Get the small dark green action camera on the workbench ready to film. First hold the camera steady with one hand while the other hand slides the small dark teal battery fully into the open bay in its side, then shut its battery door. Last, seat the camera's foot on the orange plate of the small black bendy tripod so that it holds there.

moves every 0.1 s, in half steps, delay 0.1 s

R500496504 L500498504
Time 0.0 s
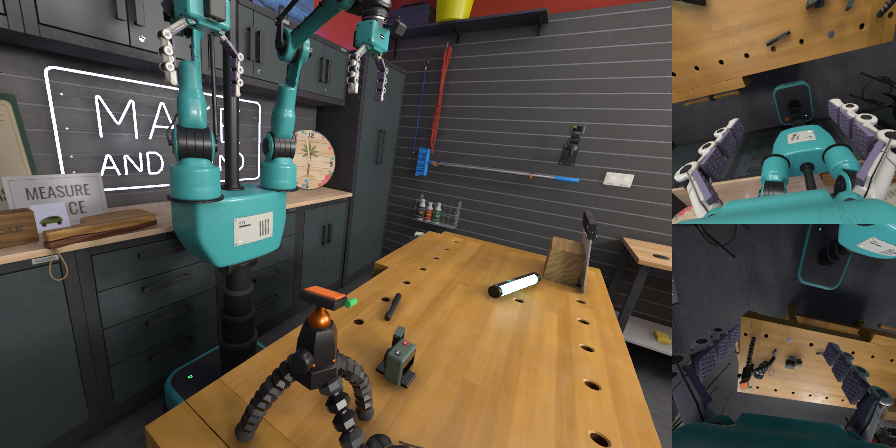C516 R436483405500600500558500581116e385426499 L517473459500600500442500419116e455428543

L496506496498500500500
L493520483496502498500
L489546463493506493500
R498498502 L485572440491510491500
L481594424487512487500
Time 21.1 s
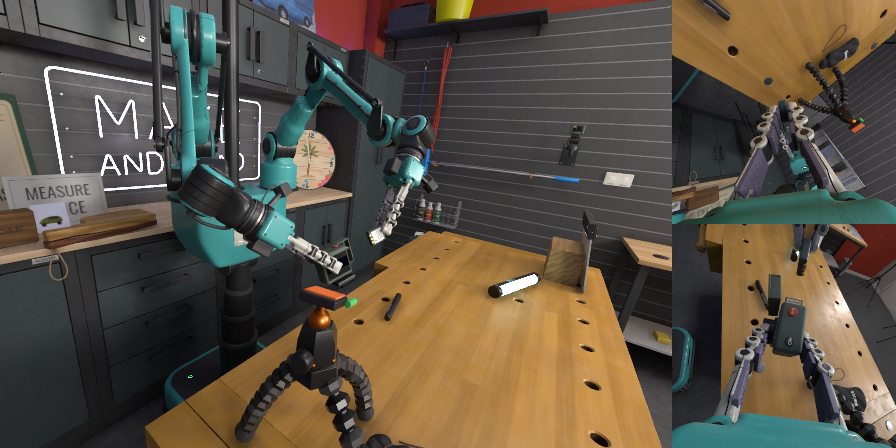C516 R499558388576555535554477419042e419454430 L530545410469581451550470419012e485452514

R496490504 L455514468
R498494504500500498500 L458512472502500502500
R498494504 L464508479
L471506483
L479502488
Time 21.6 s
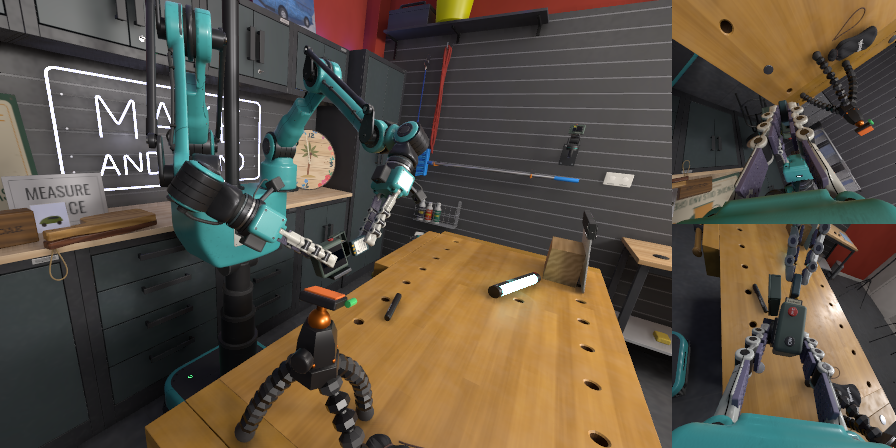C516 R497556388578553534552475418042e418453430 L521549404465581453552476418012e484455509

L485500493
hold
hold
hold
hold
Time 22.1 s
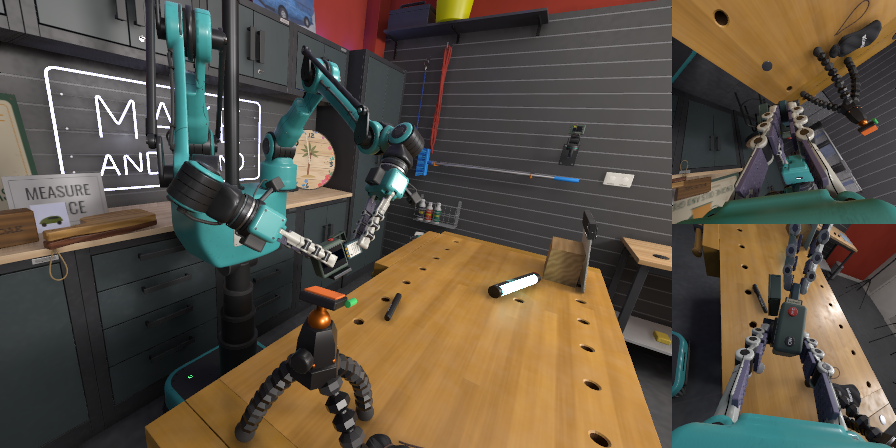C516 R497556388578553534552475418042e418453430 L518550402465581453552476418012e483455508

hold
L498498502498500500500
L496498502496500500500
L492498499
L490500499
L488500495
L488500495
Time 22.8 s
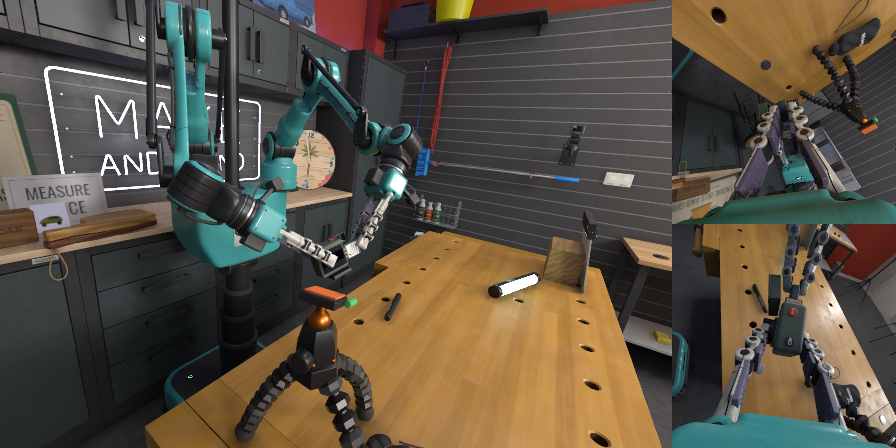C516 R497556388578553534552475418042e418453430 L518550401465580452552475419012e482455508

L487500493
L486500495
L486500495
L488500495
L490500495
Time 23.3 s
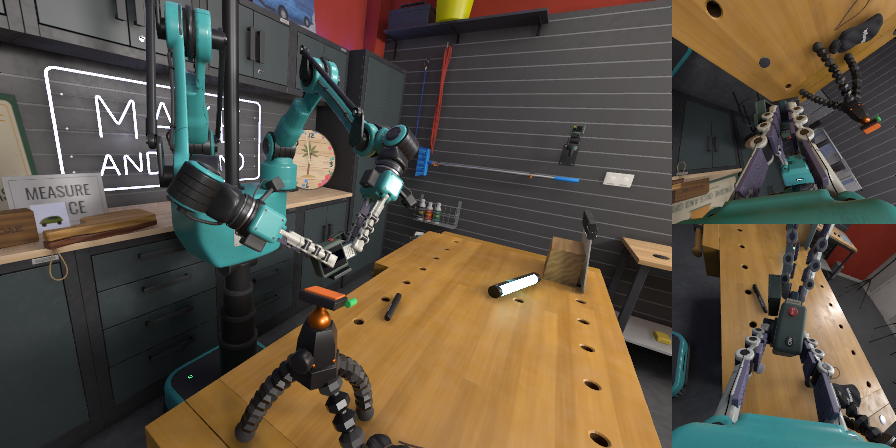C516 R497556388578553534552475418042e418453430 L515551400465580452552475419012e481455507

hold
hold
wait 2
L500496504500500500510
L500496504500500500509
hold
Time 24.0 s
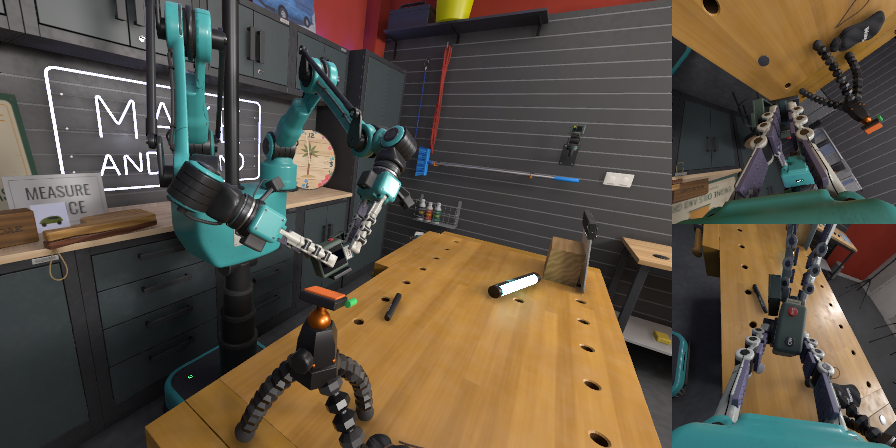C516 R497556388578553534552475418042e418453430 L514551398465580452552475419012e481456506

hold
hold
hold
L503494508
L513492515
L520488520
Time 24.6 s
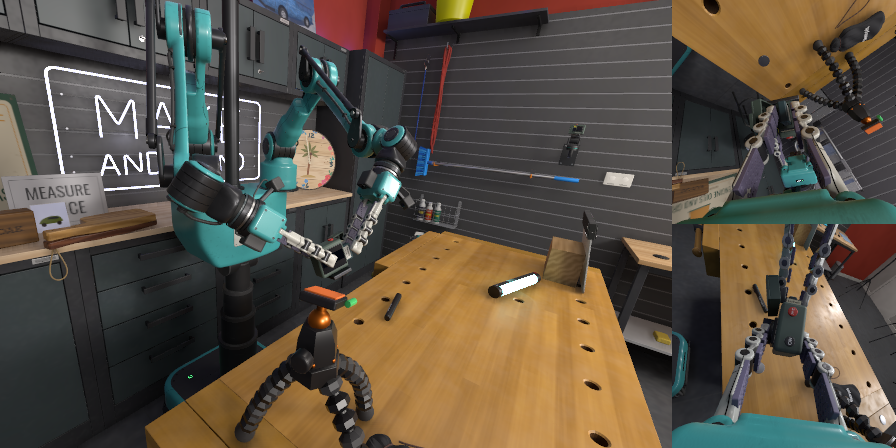C516 R497556388578553534552475418042e418453430 L514551398465581452552475419021e481456506

L524488522
L519488518
L511492511
hold
hold
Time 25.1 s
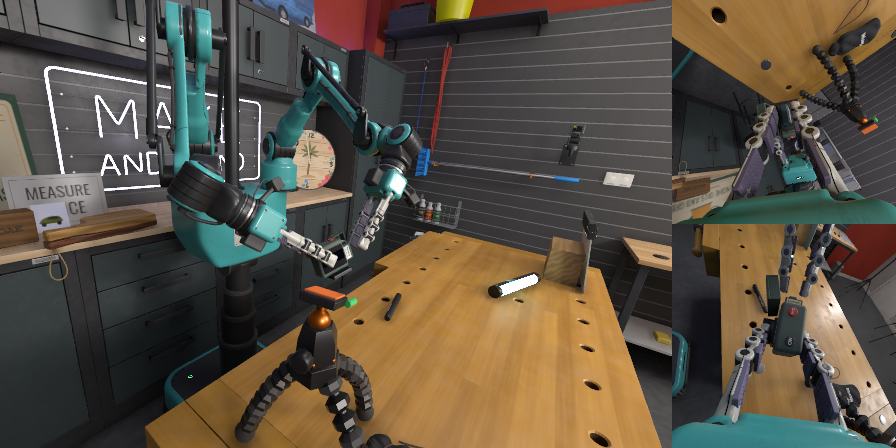C516 R498556388578553534552475418042e418453430 L518550401465580452552475419021e482455508

L500496504498500498479
hold
hold
L500496504500500500500
hold
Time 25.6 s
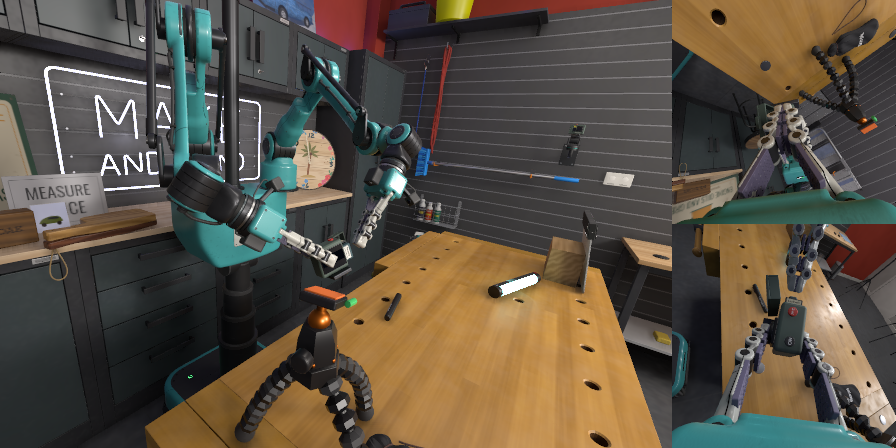C516 R497556388578553534552475418042e418453430 L518550402465580452552474419000e482455508

hold
L500498502
L496506500
L492516495
L489516493
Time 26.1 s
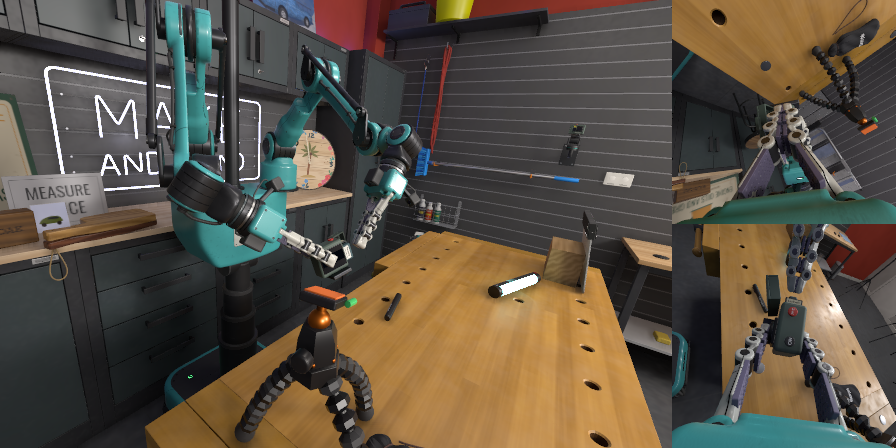C516 R497556388578553534552475418042e418453430 L518551401465581452552474419000e482455508

L487512491
L487504493
L486502495
L488500497
L490500497
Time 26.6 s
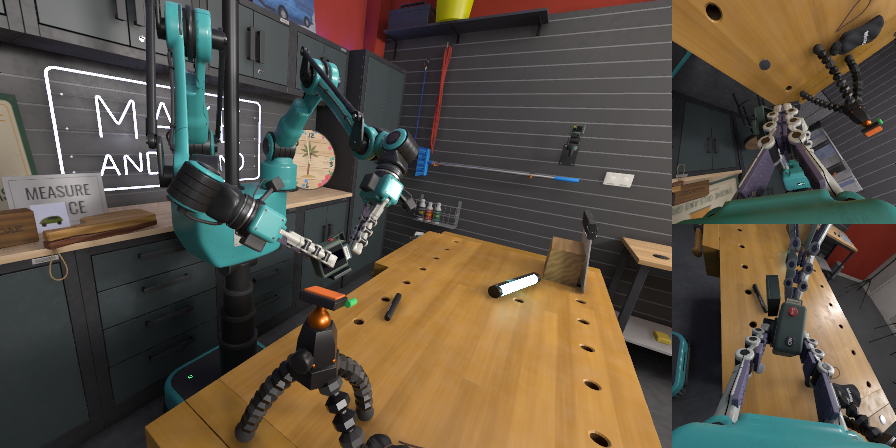C516 R497556388578553534552475418042e418453430 L516553399465581452552474419000e482456506

L490500497
L490500495
L490500497
L492498497
hold
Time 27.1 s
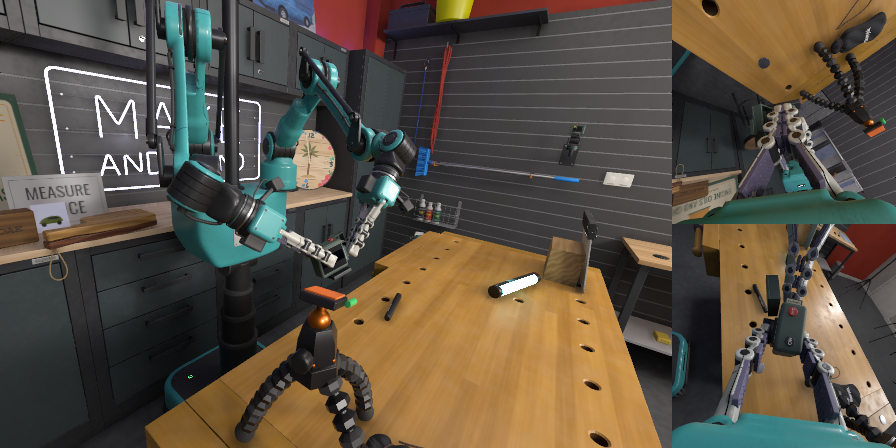C516 R497556388578553534552475418042e418453430 L514554398465581452552474419000e481457506

hold
hold
L507488511495502506500
L518480520491504513500
L531472537484508525500
L536470549479510532500
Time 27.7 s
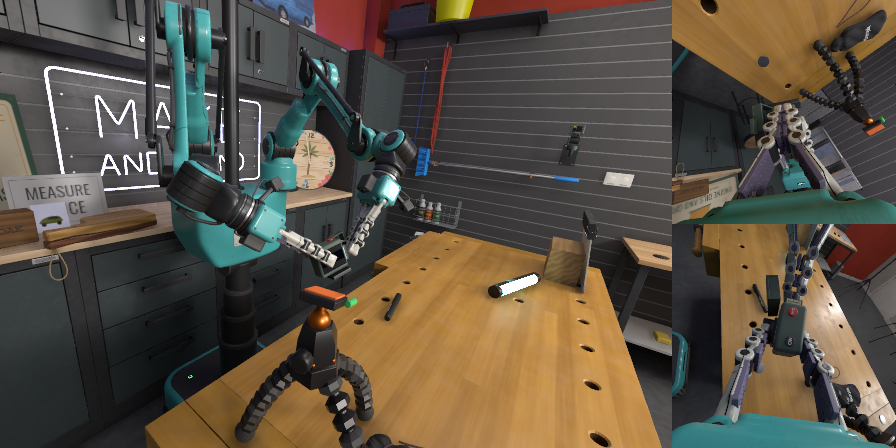C516 R497556388578553534552475418042e418453430 L514553398463579451552474419000e482457506

L527476555474512540500
L515486558472514542500
L499498556472514544500
L487508557472514542500
L475514554472514542500
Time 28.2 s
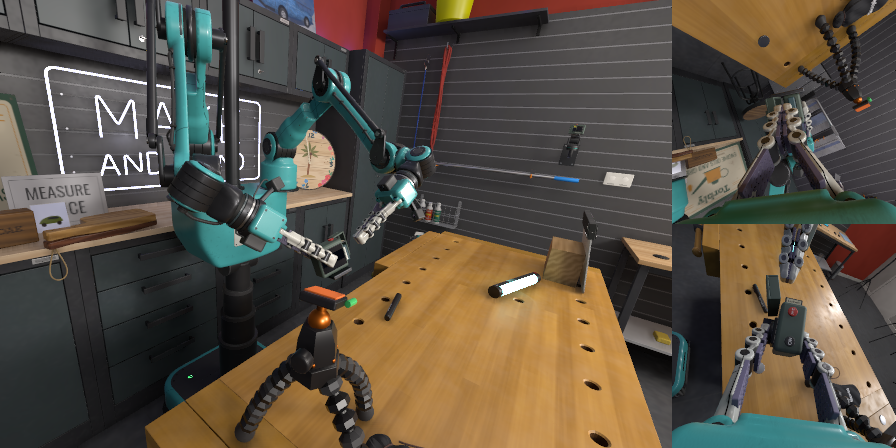C516 R498556388578553534552475418042e418453430 L519550408442559444552474419000e492462509

L467518551475514538500
L462520539477512534500
L458520522484510527500
L456518502488508519500
L459514486493506511500
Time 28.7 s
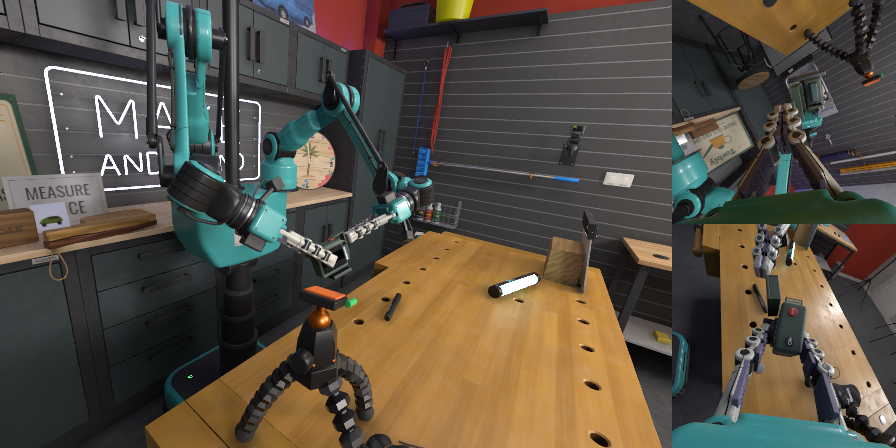C516 R498556388578553534552475418042e418453430 L514554416426533441553474419000e500472508

L472506473495504508500
L491498465
L513490465
L527484468
L531480467
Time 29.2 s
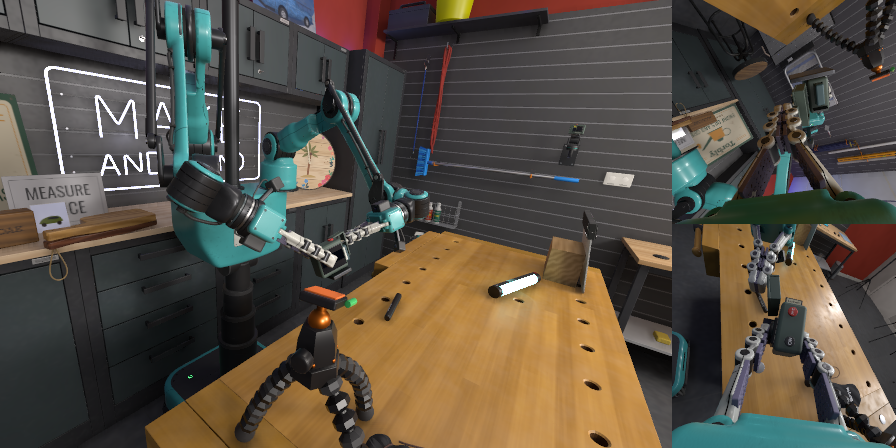C516 R497556388578553533552475418042e418453430 L509555411423527442552474418000e500477505

L529482464
L520484460
L509490461
L501492466
L498494472
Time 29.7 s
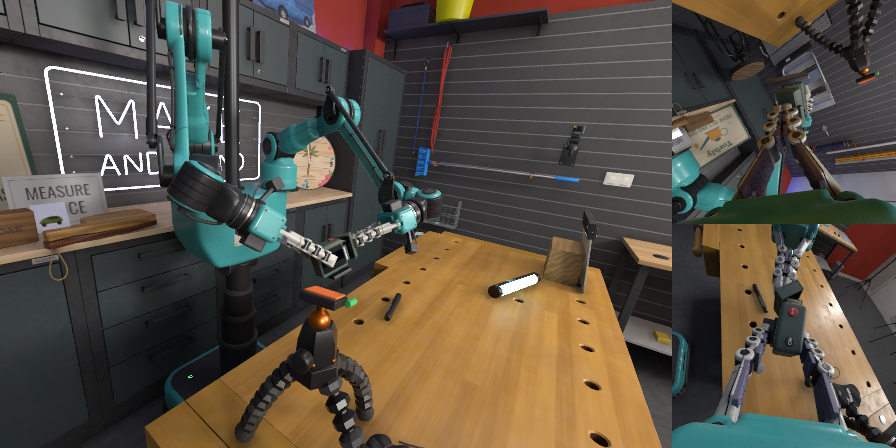C516 R497556388578553534552475418042e418453430 L514553404423527443552475418000e501482502

L496496480
L493498485
hold
hold
L500496504
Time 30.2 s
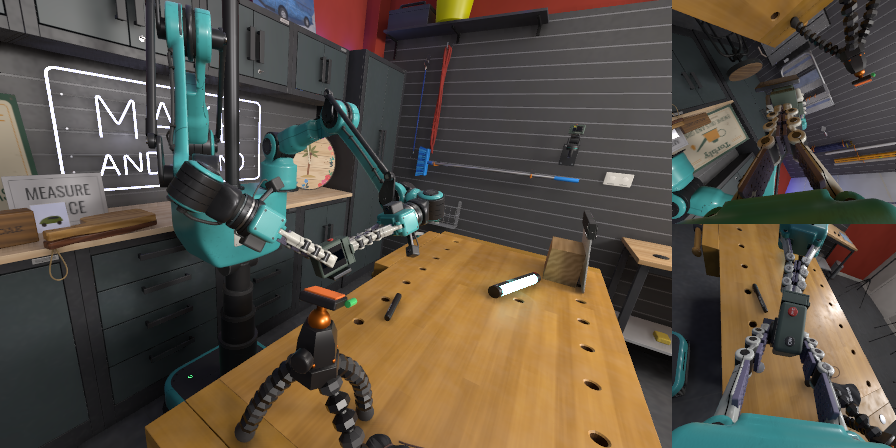C516 R497556387578553533552475418042e418453430 L514553399423527442552474418000e500484501

L507492511
L517490518
L522488522
L519490518
hold
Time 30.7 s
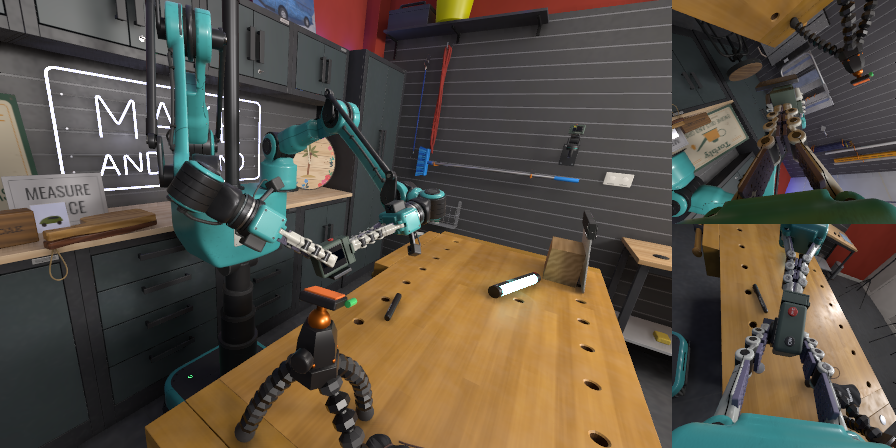C516 R497556388578553534552475418042e418453430 L516552400423527442552474419000e501484501

hold
hold
R497484490500502502500 L509494513
R496470476498504504500 L518492522500500500535
R505448446495512510500 L537486539
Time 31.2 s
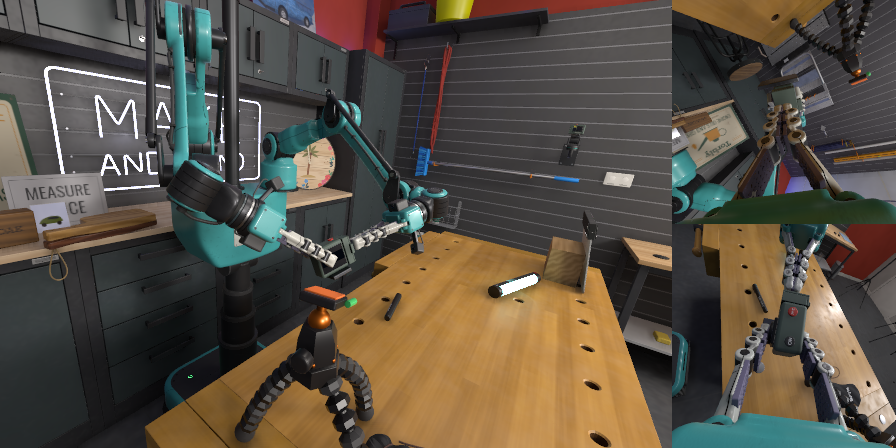C516 R497556387578553533552476418042e418453430 L518552402423527442552474419000e502484502

R517432423492520517500 L548484552500500500540
R530424404490528525500 L557482561500500500540
R541420397487532529500 L559482561500500500540
R547420394485536529500 L550484553500500500540
R548420392485536529500 L537488539498500500540
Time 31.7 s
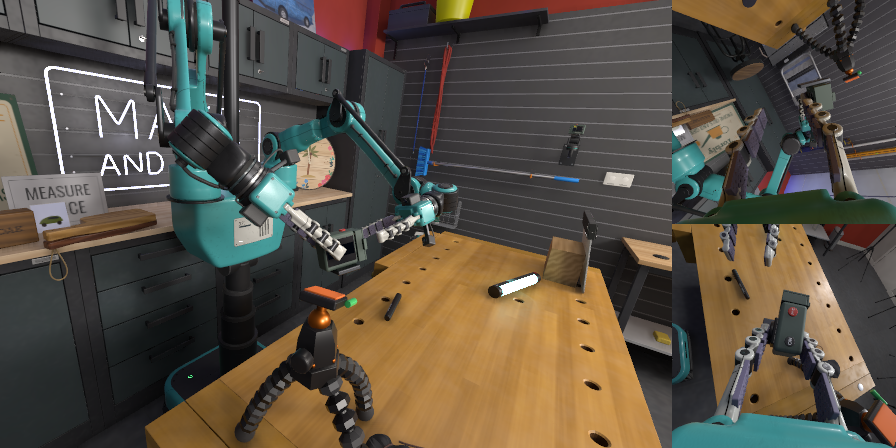C516 R502544370573566520543478413042e416447436 L527549411423527442552474419068e505483507

R546422390485536529500 L520492524498500500536
R544424387485536529500
R538428385486534527500
R528434390486530525500
R510450409488524517500
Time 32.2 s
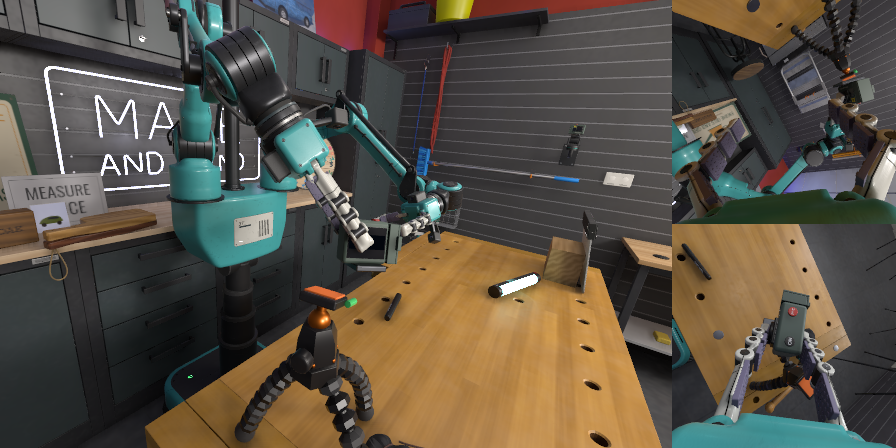C516 R510530348559580499527478406042e420447438 L531548414423527442552474419116e507483509

R496466433
R491480463496508504500
hold
hold
hold
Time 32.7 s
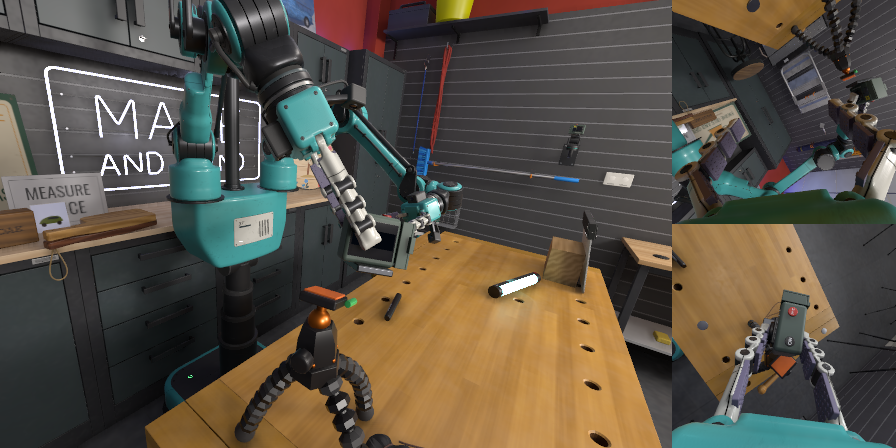C516 R510525337554584491521476405042e422451434 L531548414423527442552474419116e507483509

hold
hold
R486494499
R473492492498500500500 L500496504
R455492484
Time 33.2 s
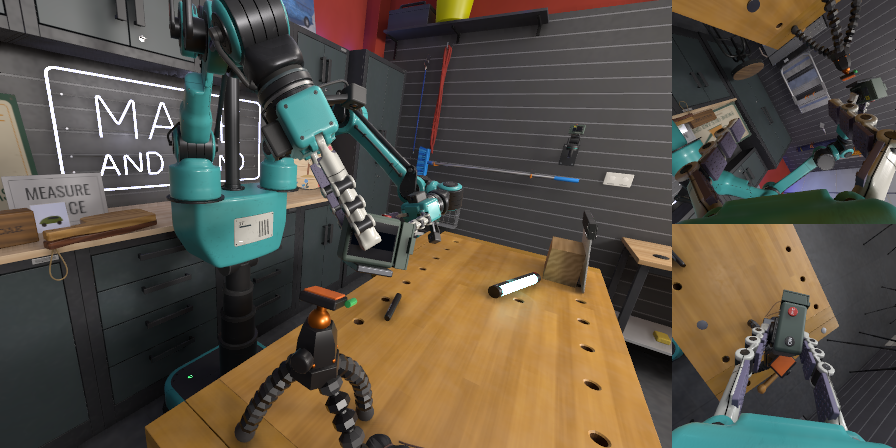C516 R509525337554584491521476405042e422451434 L531548415423527442552474419116e507483509

R444492479
R442502477
R450512480
R465520483498500502500
R481524488
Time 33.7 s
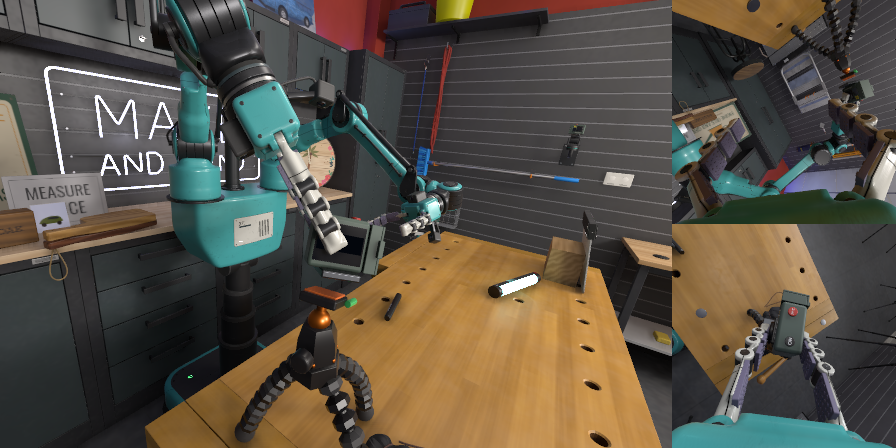C516 R499526332554584490521476405042e418451433 L531548415423527442552474419116e507483509

R491520493
R496514498
R496508500
R496506500
R498506500
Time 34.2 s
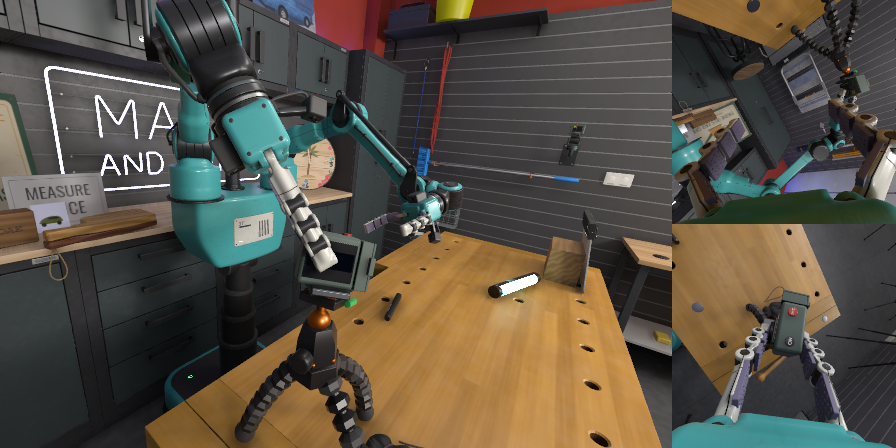C516 R498530331553584490521475405042e418452431 L531548415423527442552474419116e507483509

R498508500
hold
hold
R498504500
R498500502
R500496502
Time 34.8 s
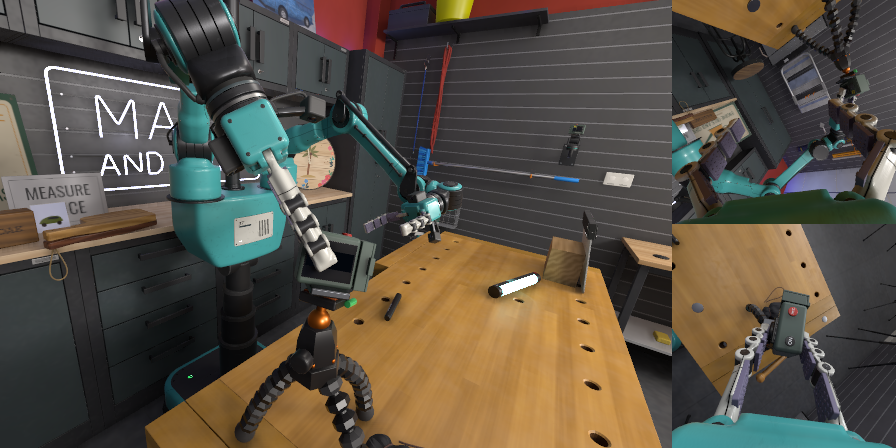C516 R498530331554584490521475405042e418452431 L531548415423527442552474419116e507483509

R500492504
hold
hold
hold
hold
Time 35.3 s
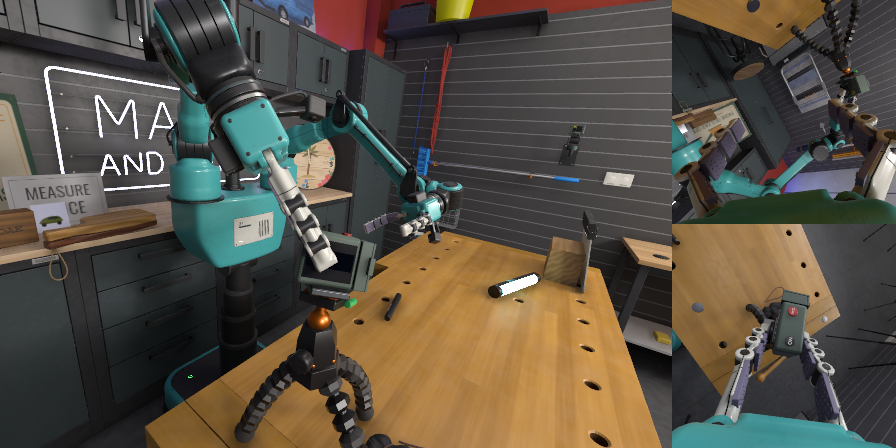C516 R498530330553584490521475406042e418452431 L531548414423527442552474419116e507483509

R499490506
hold
hold
hold
R498494504
R498496502500500498533
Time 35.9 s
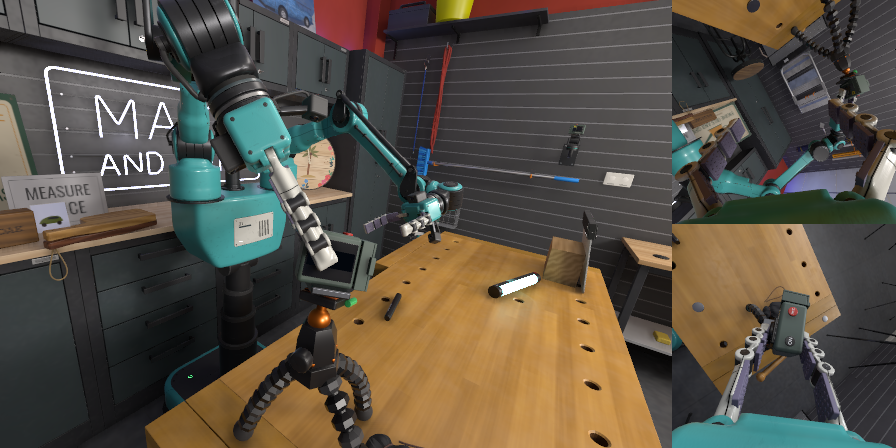C516 R498530331553584490521475405042e418452432 L531548415423527442552474419116e507483509

hold
hold
hold
hold
hold
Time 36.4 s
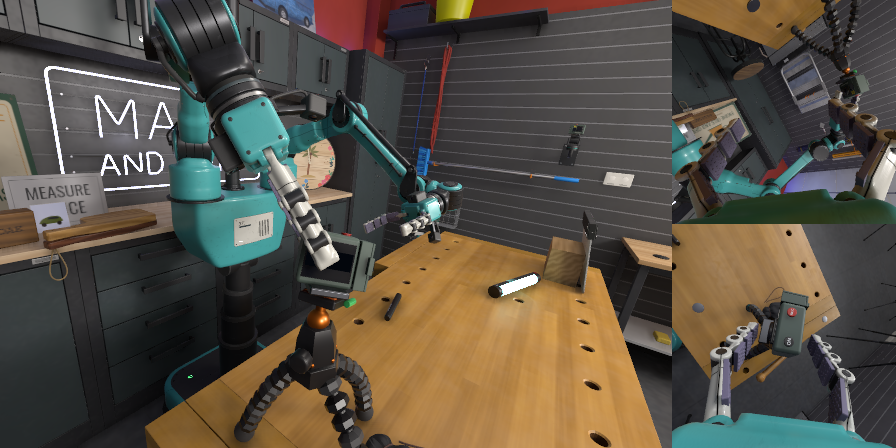C516 R498530331553584490521475405075e418452431 L531548415423527442552474419116e507483509

R498496504
R492484505
R481468506
R465442511
R451420514500500500518
R442408515
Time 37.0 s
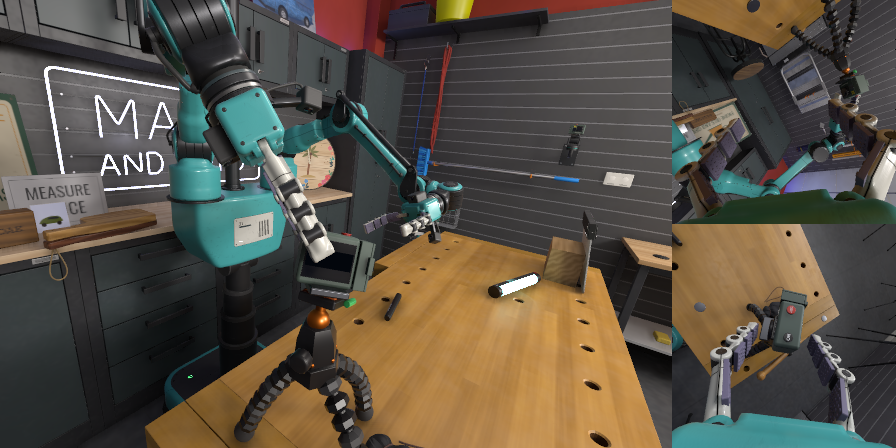C516 R497528331553584490521475405075e417450433 L531548415423527442552474419116e507483509

R442406515500500500525
R451422512
R465440511
R479464506
hold
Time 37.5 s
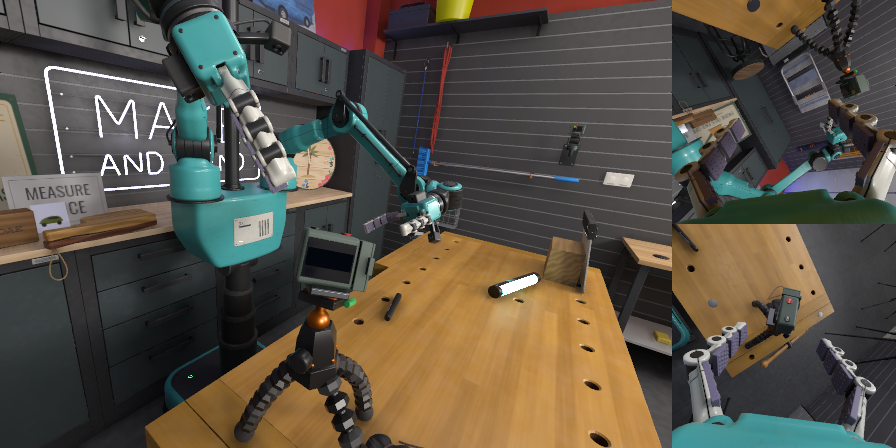C516 R486511333553584490521475405100e411444438 L531548415423527442552474419116e507483509

hold
R500494504
hold
hold
hold
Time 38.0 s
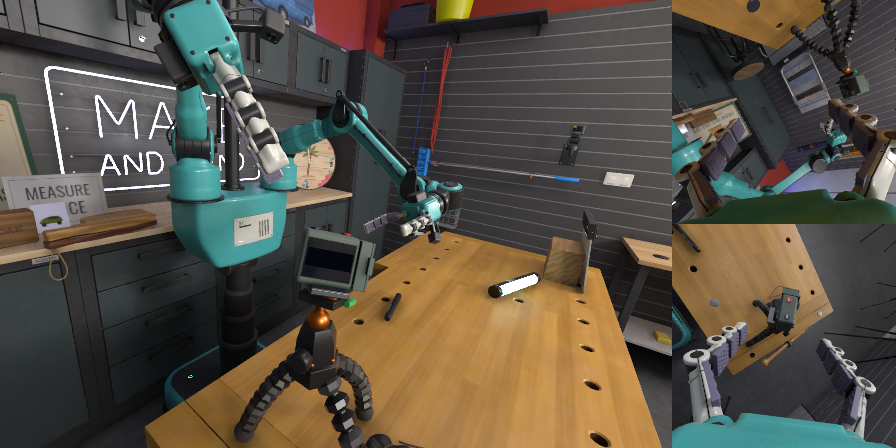C516 R485509333553584490521475405100e410443439 L531548415423527442552474419116e507483509

hold
R499496506
hold
hold
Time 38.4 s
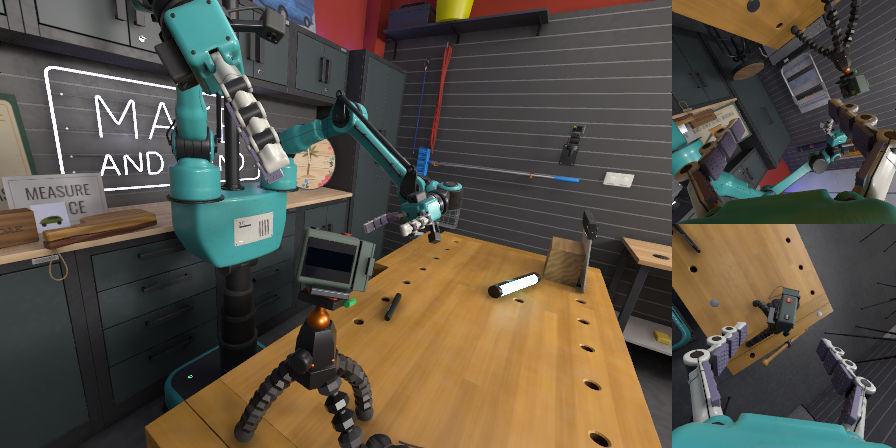C516 R485509333553584490521475405100e410443439 L531548415423527442552474419116e507483509

hold
hold
hold
hold
hold
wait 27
done
